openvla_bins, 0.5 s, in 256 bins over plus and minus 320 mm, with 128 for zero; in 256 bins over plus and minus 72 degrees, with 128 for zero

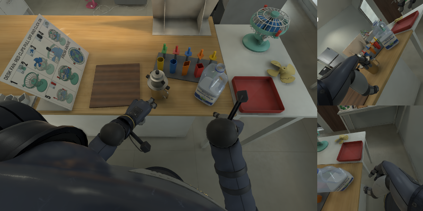R 236 42 585, -10 -26 96, 91 37 19, 18, tips 15 24 124, 15 70 126, 6 44 74, -10 40 66, -21 39 59. L -45 35 655, 12 15 98, -53 85 -6, 62, tips 15 -9 125, 24 -85 125, 6 -85 125, -10 -41 66, -21 -39 60. Base. Head 22 62. Camera 1604, 0 -47 -88

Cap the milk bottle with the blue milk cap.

128 128 128 128 128 128 45 128 128 128 128 128 128 128 128 128 128 128 128 128 128 128 128 128 128 128 128 128 164 128 128 128 128 128 128 128 128 128 128 128 128 128 128 128 128 128 123 128 128
